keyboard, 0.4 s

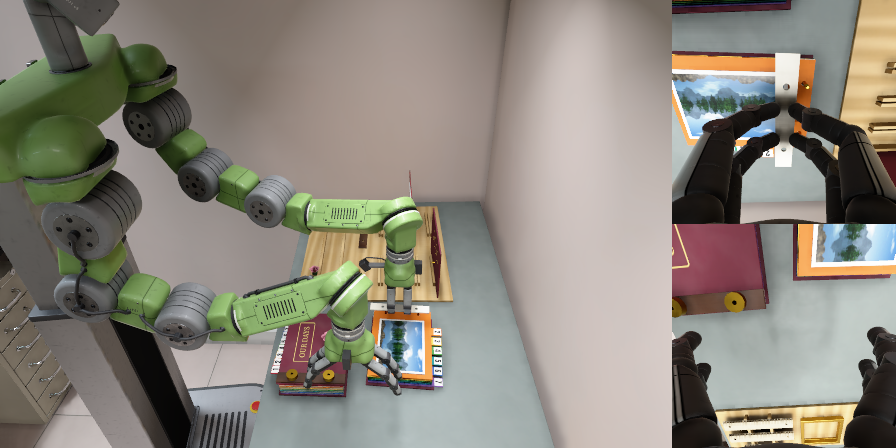R -23 799 590, 0 100 1, 99 0 -14, 126, tips 18 -88 138, 18 88 138, -18 88 138, -18 -88 138. L 94 815 809, 0 100 1, 14 -1 99, 7, tips 19 11 145, 18 -12 145, -18 -12 145, -18 14 146. Base. Camera 904, -4 57 82, 100 7 0

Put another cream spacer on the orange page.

L> d2 f2 w7 x7
